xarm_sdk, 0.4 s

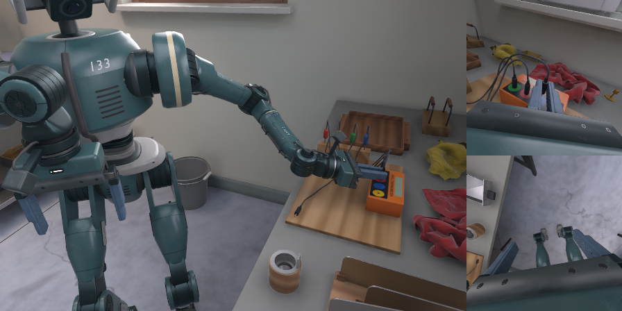R 416 28 260, 0 0 -100, 0 -100 0, 110. L 247 713 102, 27 95 -17, 96 -27 -1, 10. Base. Camera 846 190 598, -84 17 -52, 23 97 -4
right.set_servo_cartesian([415.6, 28.1, 259.9, -180.0, 0.0, 0.0])
right.set_gripper_position(850)
left.set_servo_cartesian([247.4, 713.0, 102.4, -175.7, -79.9, 69.9])
left.set_gripper_position(80)
base.move(0.0, 0.0, 0.0)

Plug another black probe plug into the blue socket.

left.set_servo_cartesian([246.6, 713.3, 91.8, -176.3, -79.9, 70.5])
left.set_gripper_position(1)
base.move(-0.1, 0.2, 0.0)
